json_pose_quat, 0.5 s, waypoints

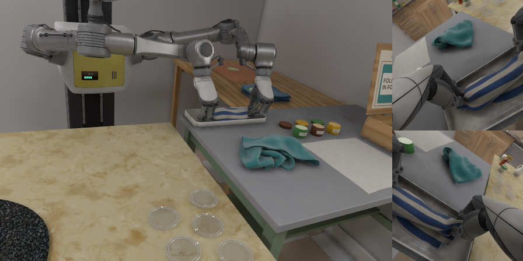R 588 276 828, -29 11 -95, 95 -8 -30, 0, tips 17 41 135, 25 56 136, 6 56 137, -11 51 132. L 608 476 829, -30 -6 -95, -95 9 29, 0, tips 17 -39 136, 24 -54 136, 7 -55 136, -11 -51 131. Base. Camera 1417 -285 1245, -76 48 -44, 48 87 13
{"right": {"position": [0.588, 0.276, 0.828], "rotation": [0.141, -0.733, -0.662, 0.071], "gripper": 0.000, "thumb": [0.017, 0.041, 0.135], "index": [0.025, 0.056, 0.136], "middle": [0.006, 0.056, 0.137], "ring": [-0.011, 0.051, 0.132]}, "left": {"position": [0.608, 0.476, 0.829], "rotation": [0.132, 0.669, -0.727, -0.080], "gripper": 0.000, "thumb": [0.017, -0.039, 0.136], "index": [0.024, -0.054, 0.136], "middle": [0.007, -0.055, 0.136], "ring": [-0.011, -0.051, 0.131]}, "base": [0.000, 0.000, 0.000]}

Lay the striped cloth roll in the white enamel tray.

{"right": {"position": [0.582, 0.276, 0.828], "rotation": [0.084, -0.737, -0.671, 0.018], "thumb": [0.020, 0.064, 0.126], "index": [0.022, 0.042, 0.131], "middle": [0.006, 0.048, 0.132]}, "left": {"position": [0.604, 0.477, 0.827], "rotation": [0.095, 0.672, -0.733, -0.039], "thumb": [0.019, -0.066, 0.126], "index": [0.022, -0.043, 0.131], "middle": [0.006, -0.048, 0.133]}}
